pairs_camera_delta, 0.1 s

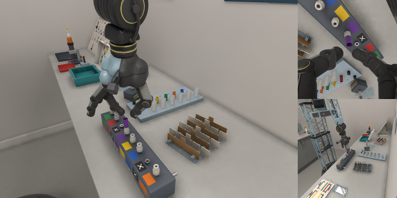R -62 33 533, -2 79 61, -97 -16 16, 16, tips 0 -20 175, 30 99 174, 0 19 177, -30 102 173. Base. Camera 434, -2 -87 -50

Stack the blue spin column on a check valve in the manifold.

position x=+23 y=-20 z=+25 rotation rx=-1.0 ry=-0.8 rz=+0.0 grip=+4 thumb thumb_x=+0 thumb_y=-2 thumb_z=+0 index index_x=+0 index_y=+18 index_z=-12 middle middle_x=+0 middle_y=+1 middle_z=+1 ring ring_x=+0 ring_y=+14 ring_z=-10 | base forward=+0 left=+0 turn_left=+0.0
